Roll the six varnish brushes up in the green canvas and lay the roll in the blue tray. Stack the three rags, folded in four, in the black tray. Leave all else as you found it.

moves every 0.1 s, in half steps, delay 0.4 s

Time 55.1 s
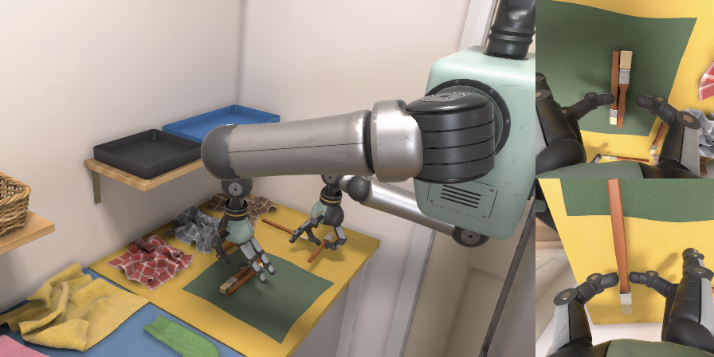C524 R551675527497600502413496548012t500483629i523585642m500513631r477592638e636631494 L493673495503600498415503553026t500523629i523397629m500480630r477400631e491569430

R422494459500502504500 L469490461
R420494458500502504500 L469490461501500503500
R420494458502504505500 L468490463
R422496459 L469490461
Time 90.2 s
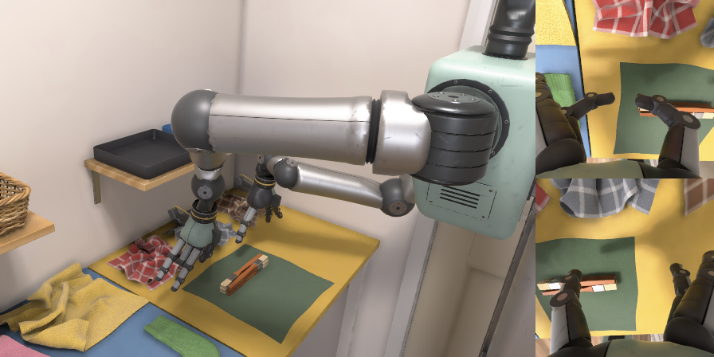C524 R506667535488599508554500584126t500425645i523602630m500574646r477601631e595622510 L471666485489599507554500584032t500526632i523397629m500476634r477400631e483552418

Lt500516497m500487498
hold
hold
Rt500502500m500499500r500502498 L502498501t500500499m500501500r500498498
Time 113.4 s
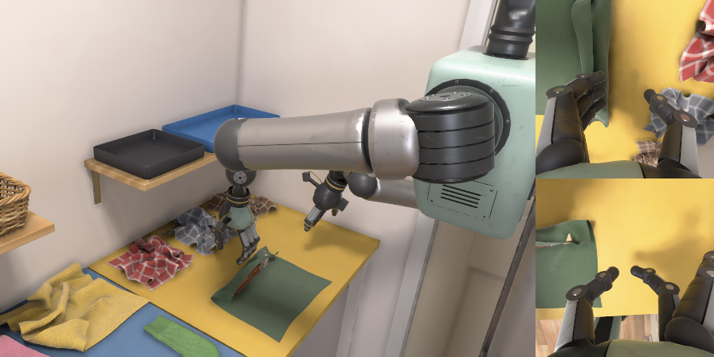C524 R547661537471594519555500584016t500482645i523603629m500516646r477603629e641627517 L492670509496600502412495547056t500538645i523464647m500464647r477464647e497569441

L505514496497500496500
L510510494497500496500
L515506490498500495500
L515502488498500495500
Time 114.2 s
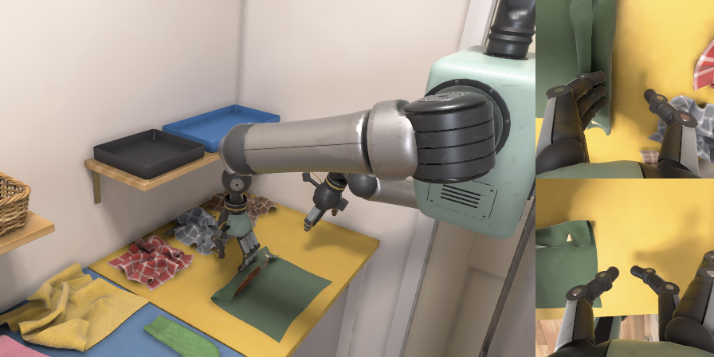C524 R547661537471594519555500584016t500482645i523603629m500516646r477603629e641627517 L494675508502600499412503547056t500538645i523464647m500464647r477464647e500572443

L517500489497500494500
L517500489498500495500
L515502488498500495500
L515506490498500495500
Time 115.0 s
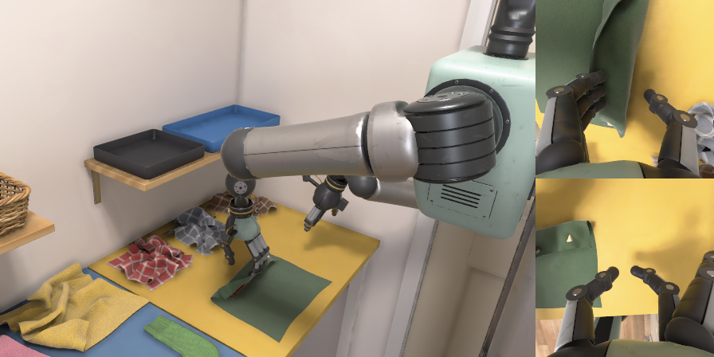C524 R547661537471594519555500584016t500482645i523603629m500516646r477603629e641627517 L500676505510599495412511547056t500538645i523464647m500464647r477464647e500573442

L502512496501500503500
L500508496
L501504498
hold
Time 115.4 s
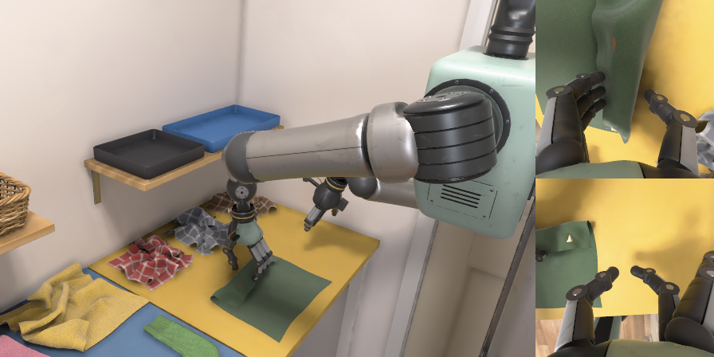C524 R547661537471594519555500584016t500482645i523603629m500516646r477603629e641627517 L503680504512599494413513547056t500538645i523464647m500464647r477464647e502576443

hold
hold
L502498496
hold
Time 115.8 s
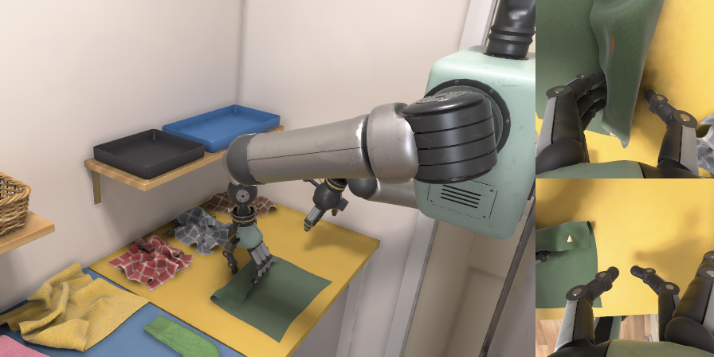C524 R547661537471594519555500584016t500482645i523603629m500516646r477603629e641627517 L503682504511599494412512547056t500538645i523464647m500464647r477464647e502576443

Lt500499500i500502500m500502500r500502500
Lt500495500i500505500m500505500r500505500
L504496497i500505500
Lt500495500i500505500m500505500r500505500
L502498496t500495500i500505500m500505500r500505500
L503498495t500495500i500505500m500505500r500505500
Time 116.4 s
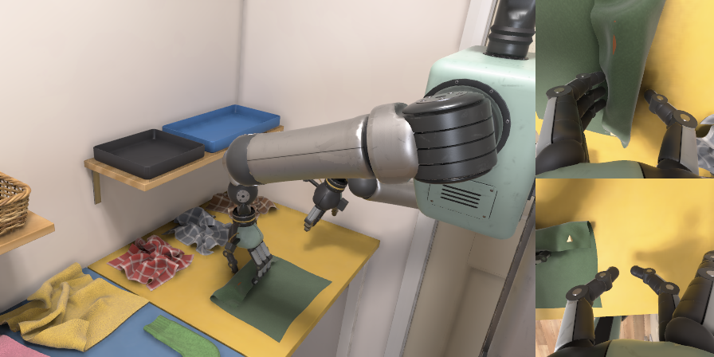C524 R547661537471594519555500584016t500482645i523603629m500516646r477603629e641627517 L503682503511599494412512547054t500537645i523466647m500466647r477466647e502577443

Lt500495500i500505500m500506500r500505500
Lt500494500i500505500m500506500r500505500
Lt500494500i500505500m500505500r500505500
Lt500494500i500505500m500506500r500505500
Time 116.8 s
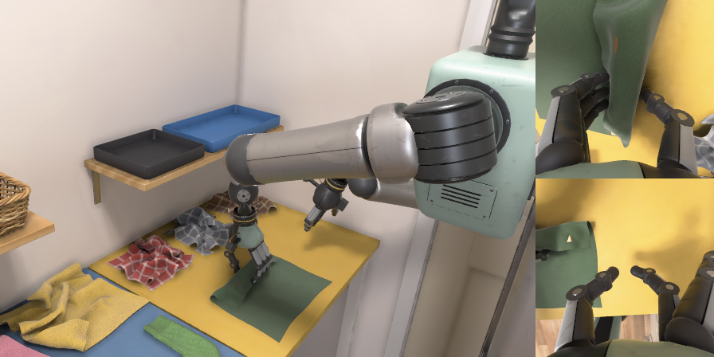C524 R547661537471594519555500584016t500482645i523603629m500516646r477603629e641627517 L503681503511599494412512547043t500532645i523471647m500471647r477472647e502577443

Lt500494500i500505500m500506500r500505500
Lt500493500i500505500r500506500
Lt500498499i500506499m500507499r500506499
Li500506499m500508499r500507499
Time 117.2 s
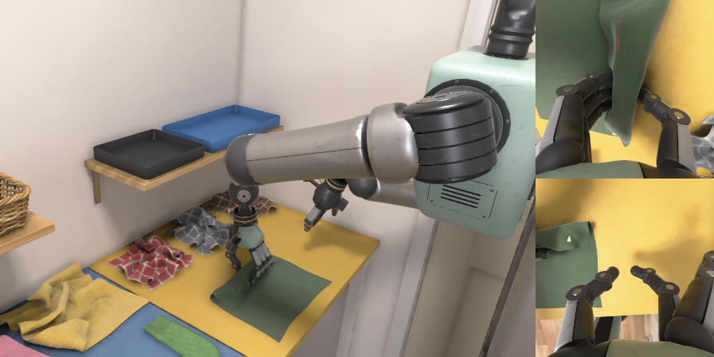C524 R547661537471594519555500584016t500482645i523603629m500516646r477603629e641627517 L503681503511599494412512547033t500527646i523477647m500476647r477476647e502577443

Li500506499r500507499
Li500506500m500507499r500507499
Lt500497499i500501500m500507499r500507499
Lt500497499m500507499r500507499
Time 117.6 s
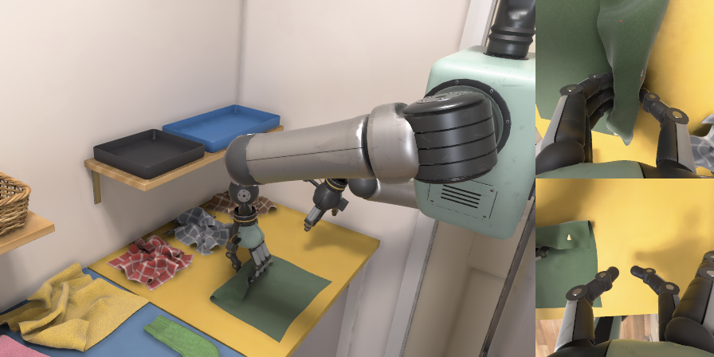C524 R547661537471594519555500584016t500482645i523603629m500516646r477603629e641627517 L503681503511599494412512547031t500528646i523480647m500479647r477479647e502576443

Lt500498499m500507499r500507499
Lm500503499r500507499
Lt500498499r500507499
Lt500498499r500507499
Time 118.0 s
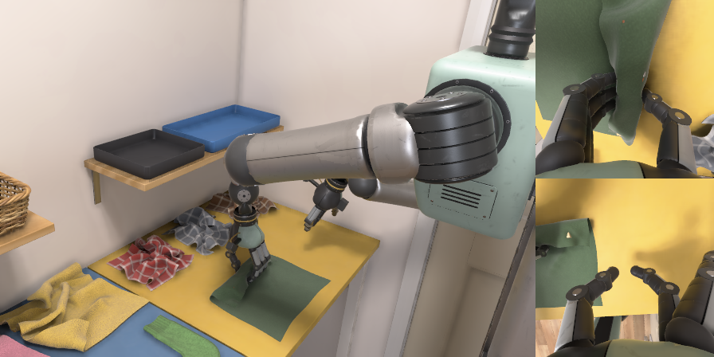C524 R547661537471594519555500584016t500482645i523603629m500516646r477603629e641627517 L503681503511599494412512547031t500531646i523482647m500483648r477482647e502576443

Lt500496499i500502500m500504499r500503499
Lt500492498i500503499m500505498r500504498
Lr500504498
Li500503499
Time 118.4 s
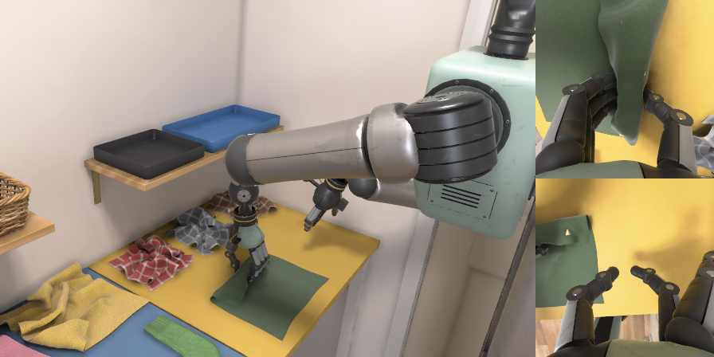C524 R547661537471594519555500584016t500482645i523603629m500516646r477603629e641627517 L503681503511599494412512547032t500533646i523482647m500484647r477485648e502576443

hold
hold
hold
hold
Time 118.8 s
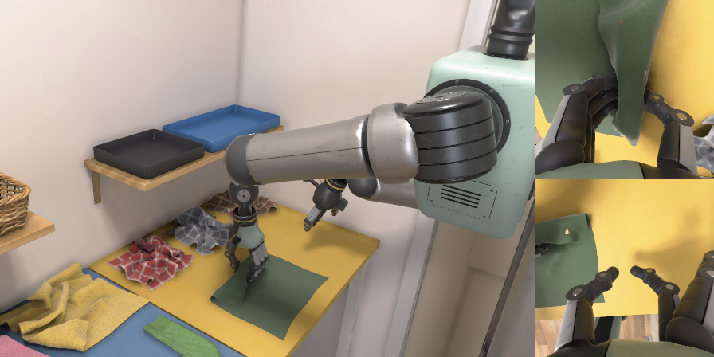C524 R547661537471594519555500584016t500482645i523603629m500516646r477603629e641627517 L503681503511599494412512547030t500532645i523483647m500485647r477486647e502576443

hold
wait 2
L502498496503500504500
L504498497505500507500
L505498496507500513500
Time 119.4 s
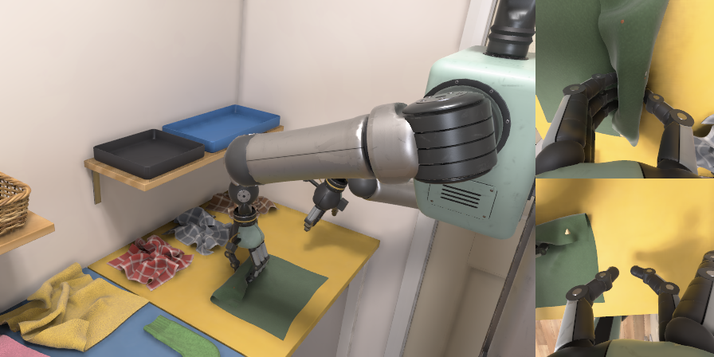C524 R547661537471594519555500584016t500482645i523603629m500516646r477603629e641627517 L503681503511599494412512547030t500532645i523483647m500485647r477486647e502576443

L505496496509502516500
L505494496510502519500
L506494494512500520500
L506496497512500520500
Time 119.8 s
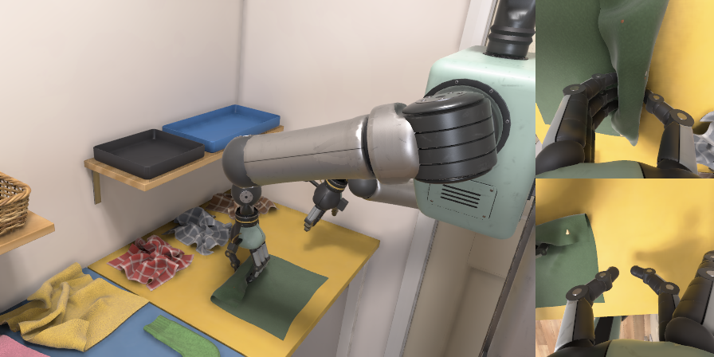C524 R547661537471594519555500584016t500482645i523603629m500516646r477603629e641627517 L504681503505600497412506547030t500532645i523483647m500485647r477486647e500577440

L506496497510500519500m500504499
L506496497510502519500
L506496494512502520500
L506496494512502520500
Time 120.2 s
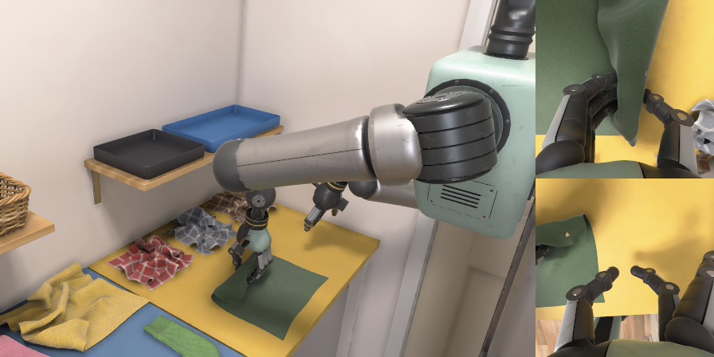C524 R547661537471594519555500584016t500482645i523603629m500516646r477603629e641627517 L504681503490599505413489547029t500532645i523483647m500485647r477486647e496577434

L505496496510502519500
L505496496510500519500
L505496496512500520500
L505498496512502520500
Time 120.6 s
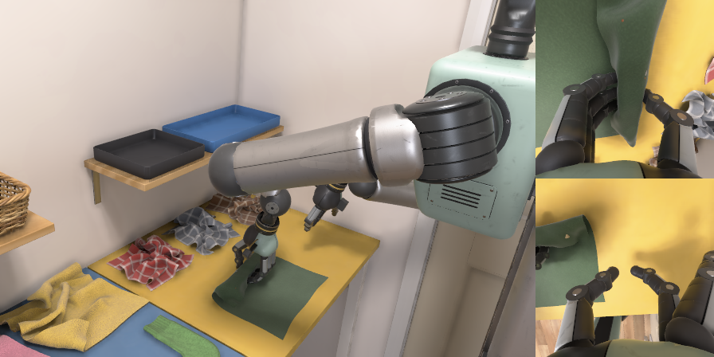C524 R547661537471594519555500584016t500482645i523603629m500516646r477603629e641627517 L505680502476596513416472547029t500532645i523483647m500485647r477486647e495578431

L505498496512502520500t500495499m500504499
L505496496512502520500r500503499
L506496497510502519500
L505498496510502519500i500502499
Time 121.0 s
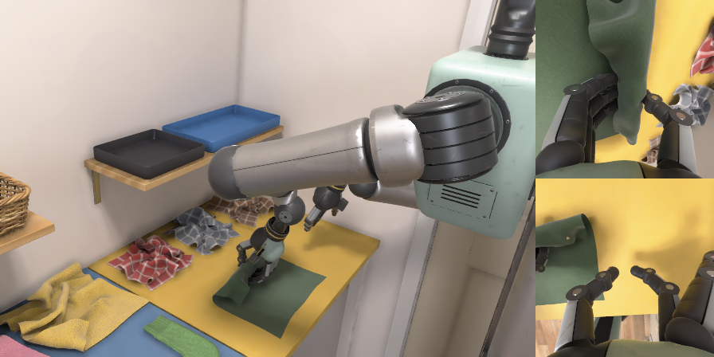C524 R547661537471594519555500584016t500482645i523603629m500516646r477603629e641627517 L505679502462590521422457545026t500529644i523484646m500486647r477487647e495579431

L506498497512502520500
L505498496512500520500
L505498496513500518500
L505498496513500518500
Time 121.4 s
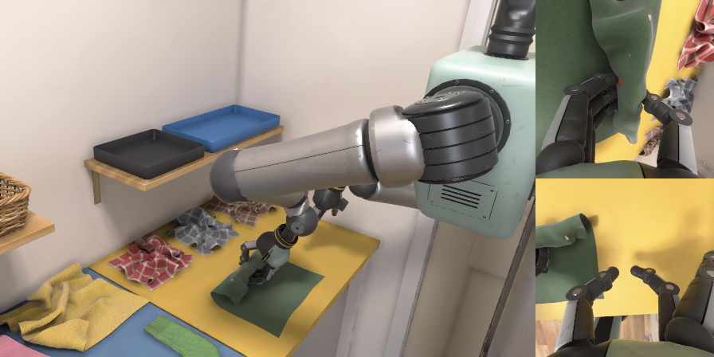C524 R547661537471594519555500584016t500482645i523603629m500516646r477603629e641627517 L506679502450582529430442542025t500528644i523485646m500486647r477487646e496581431

L505498496510500519500
L502498496508502515500
L501498498506502510500
hold
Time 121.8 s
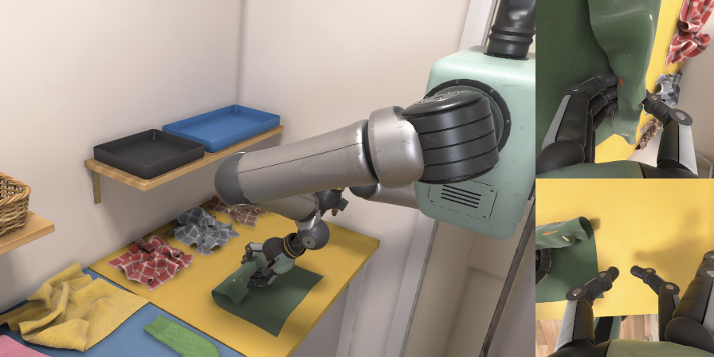C524 R547661537471594519555500584016t500482645i523603629m500516646r477603629e641627517 L506679501439571536439429536025t500528644i523485646m500486647r477488646e498583433

hold
hold
L502498496
hold
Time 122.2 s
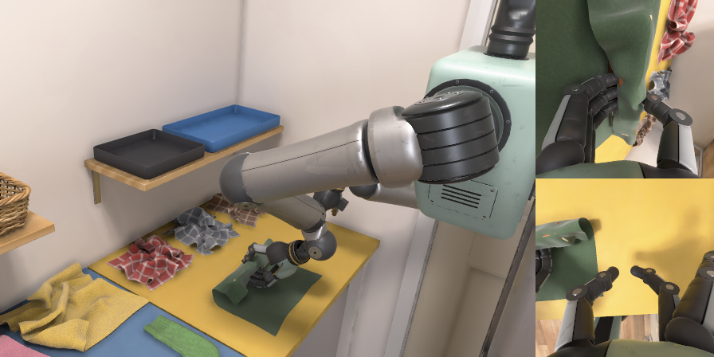C524 R547661537471594519555500584016t500482645i523603629m500516646r477603629e641627517 L507679501434564540445423533025t500528644i523485646m500486647r477488646e500584435

hold
hold
hold
hold
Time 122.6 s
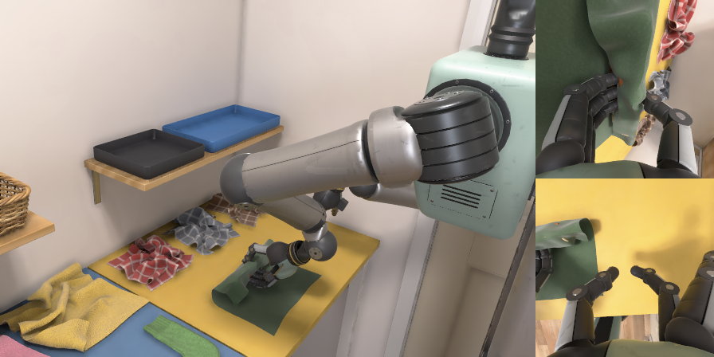C524 R547661537471594519555500584016t500482645i523603629m500516646r477603629e641627517 L507679501434564540445423533025t500528644i523485646m500486647r477488646e500584435

hold
hold
hold
hold
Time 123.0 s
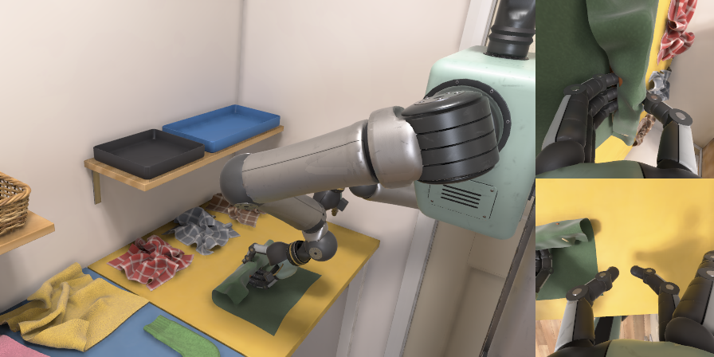C524 R547661537471594519555500584016t500482645i523603629m500516646r477603629e641627517 L507679501434564540445423533024t500528644i523485646m500486647r477488646e500584435

Lm500504499
Lt500497500i500502500
Lr500502499
Lm500504499r500502500
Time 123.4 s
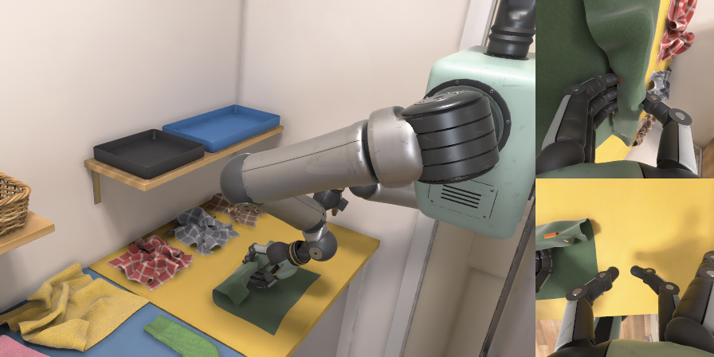C524 R547661537471594519555500584016t500482645i523603629m500516646r477603629e641627517 L507679501434564540445423533023t500527644i523485646m500486647r477488646e500584435

Lt500497500m500504499r500503500
Li500502500m500504499
Lt500497500m500504499
Li500502500m500505499r500503499
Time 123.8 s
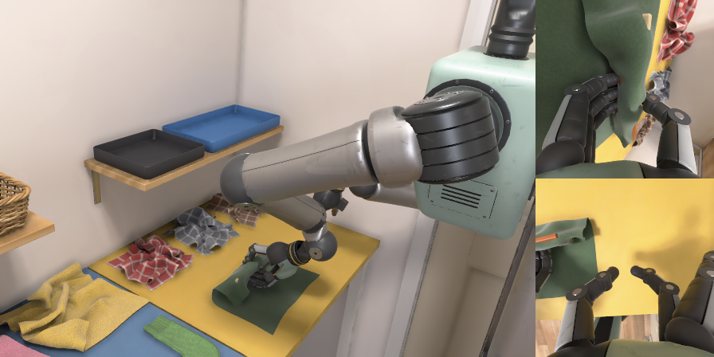C524 R547661537471594519555500584016t500482645i523603629m500516646r477603629e641627517 L507679501434564540445423533020t500525644i523487646m500487647r477489646e500584435

Lt500497499i500502500
Lt500497499
Li500503499
Lr500502500
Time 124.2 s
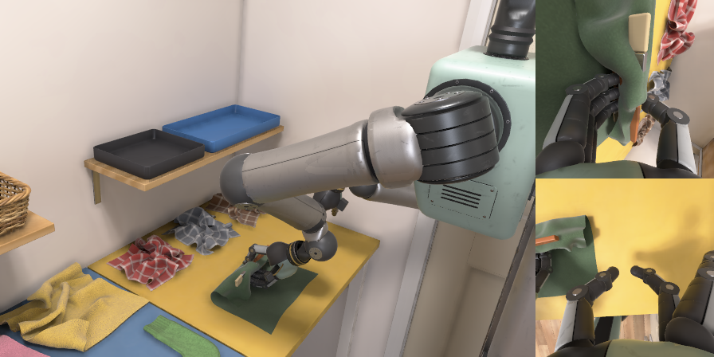C524 R547661537471594519555500584016t500482645i523603629m500516646r477603629e641627517 L507679501434564540445423533018t500524644i523488646m500489647r477491646e500584435

hold
Li500502500
Lt500497500m500504499
Lr500502499
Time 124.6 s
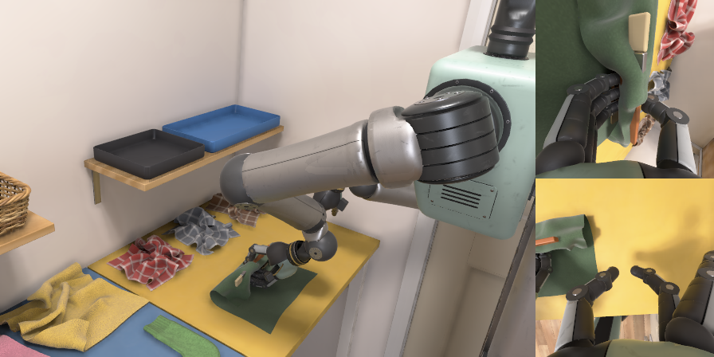C524 R547661537471594519555500584016t500482645i523603629m500516646r477603629e641627517 L507679501434564540445423533016t500523644i523489646m500490647r477492646e500584435

hold
Lt500497499i500503499m500505498r500503499
Lt500497499
hold
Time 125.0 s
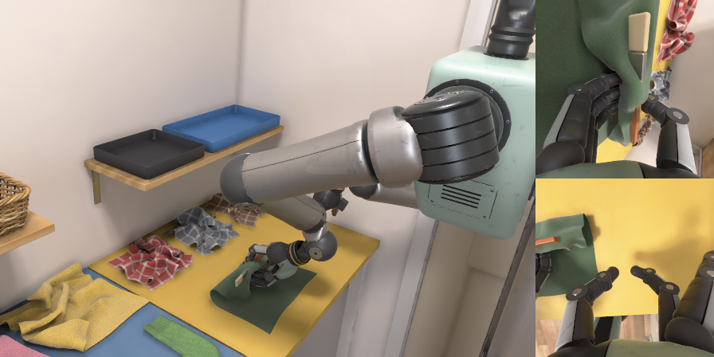C524 R547661537471594519555500584016t500482645i523603629m500516646r477603629e641627517 L507679501434564540445423533015t500523644i523489646m500490647r477492646e500584435

hold
hold
hold
hold
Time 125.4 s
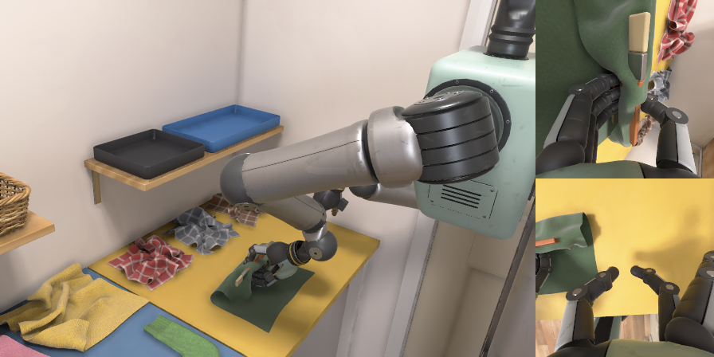C524 R547661537471594519555500584016t500482645i523603629m500516646r477603629e641627517 L507679501434564540445423533013t500522644i523490646m500491647r477493646e500584435

Lt500498500
Lm500503499
Lr500502500
Lt500498500
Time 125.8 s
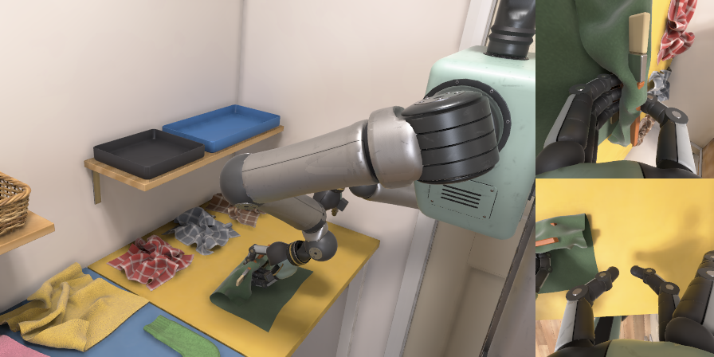C524 R547661537471594519555500584016t500482645i523603629m500516646r477603629e641627517 L507679501434564540445423533011t500521644i523491646m500492646r477494646e500584435

Li500502500
Lm500504499r500502499
Lt500497499r500502499
hold
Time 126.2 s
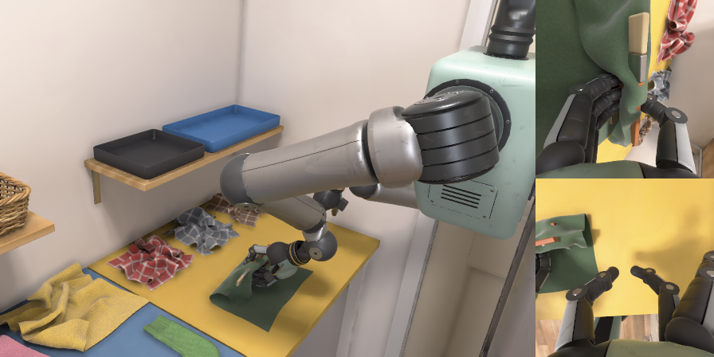C524 R547661537471594519555500584016t500482645i523603629m500516646r477603629e641627517 L507679501434564540445423533010t500521644i523491646m500492646r477494646e500584435

Li500502500r500502500
Lm500503499
Lt500498500
Lm500503499r500502499
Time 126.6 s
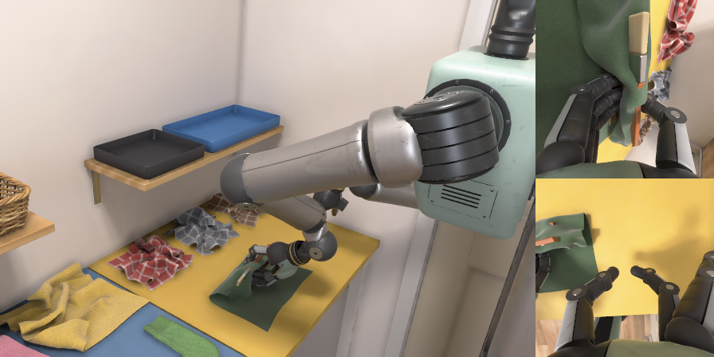C524 R547661537471594519555500584016t500482645i523603629m500516646r477603629e641627517 L507679501434564540445423533008t500519644i523492646m500494646r477495646e500584435

Lt500500501i500498500m500499500r500498500
L501496498t500507501i500488501m500488501r500487501
L502494496t500514501i500480501m500481501r500480501
L504494497t500515501i500480500m500477500r500475500
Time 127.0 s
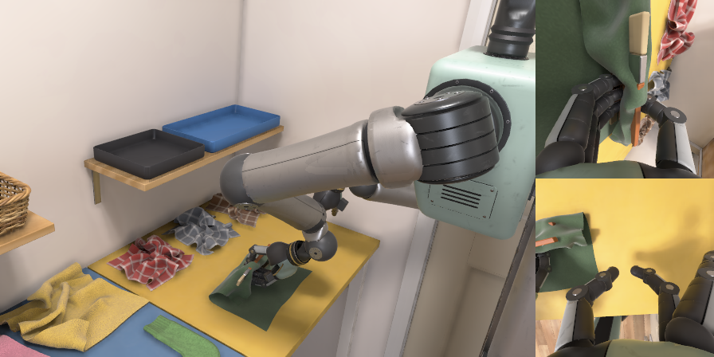C524 R547661537471594519555500584016t500482645i523603629m500516646r477603629e641627517 L507679501434564540445423533007t500519644i523493646m500494646r477496646e500584435

L505494496i500483500m500479499r500480500
Lm500488499r500488499
L502496496
L504494497
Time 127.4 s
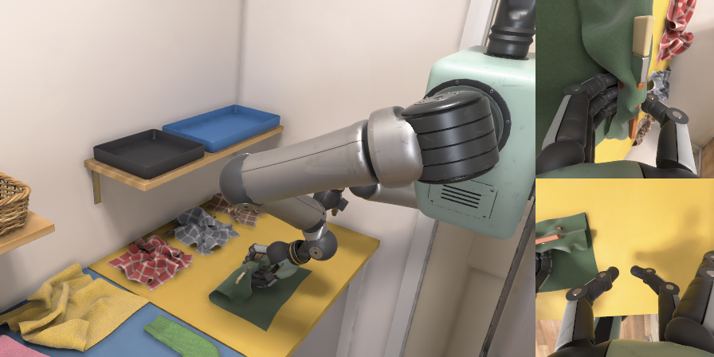C524 R547661537471594519555500584016t500482645i523603629m500516646r477603629e641627517 L507678501434564540445423533032t500528645i523477647m500478647r477479647e500584434

L504494497
L502494496
L502494496
L504494497
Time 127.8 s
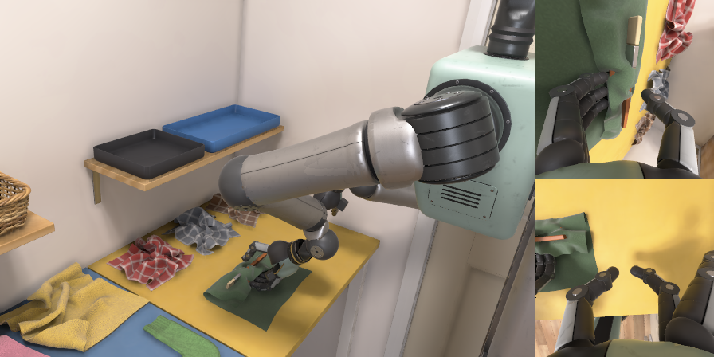C524 R547661537471594519555500584016t500482645i523603629m500516646r477603629e641627517 L507677501434564540445423534050t500534645i523468647m500467646r477467646e500584433

hold
hold
hold
hold
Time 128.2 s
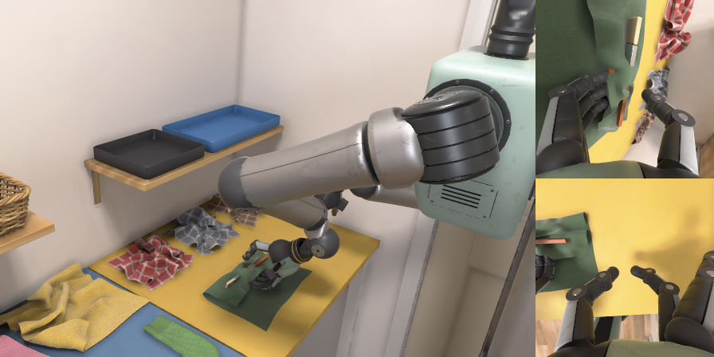C524 R547661537471594519555500584016t500482645i523603629m500516646r477603629e641627517 L508676501434564540445423533050t500534645i523467647m500467646r477467646e500585432

Le502496508
Le506490519
Le509484530
Le513482534
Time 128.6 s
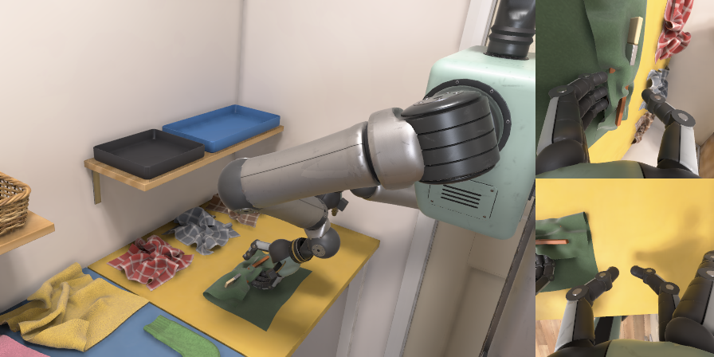C524 R547661537471594519555500584016t500482645i523603629m500516646r477603629e641627517 L508676501434564540445423533050t500534645i523467647m500467646r477467646e500585432

L501498498e513482532
L505498496e509490521
L507496495
L512492490
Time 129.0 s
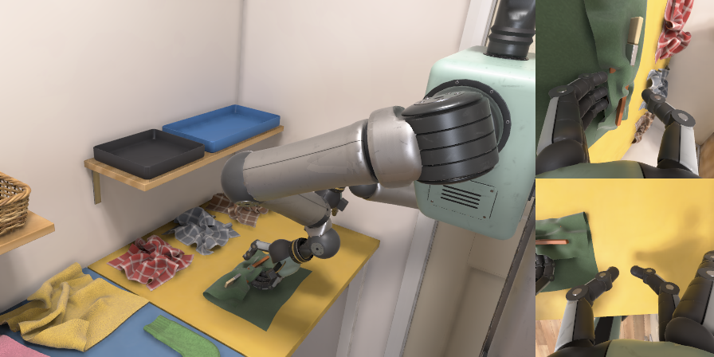C524 R547661537471594519555500584016t500482645i523603629m500516646r477603629e641627517 L508676501434564540445423533050t500535645i523467647m500467646r477467646e501582438

L515490488
L518488487e504520488
L519486490499498497500e505518491
L519482490496498491500e498510487
